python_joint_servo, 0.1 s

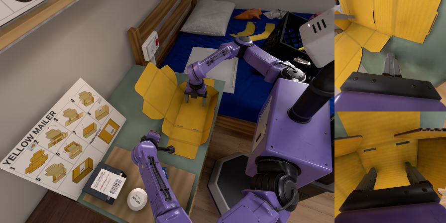R joints 94 40 96 111 -43 -120 15, 441 -107 21, 0 -1 -100, -99 -13 0, 80. L joints 125 60 49 107 -28 -48 35, 532 163 26, 22 -68 -70, 4 73 -69, 0. Torso joints 552. Base. Camera 249 468 751, 33 -50 -80, -89 -44 -10
right.servo_j([1.634, 0.703, 1.681, 1.944, -0.751, -2.101, 0.269])
right.gripper.move(0.080)
left.servo_j([2.188, 1.050, 0.848, 1.867, -0.489, -0.846, 0.607])
left.gripper.move(0.000)
torso.move(0.552)
base.move(0.000, 0.000, 0.000)

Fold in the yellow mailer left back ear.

right.servo_j([1.627, 0.700, 1.680, 1.944, -0.761, -2.095, 0.267])
left.servo_j([2.123, 1.046, 0.895, 1.852, -0.429, -0.820, 0.533])
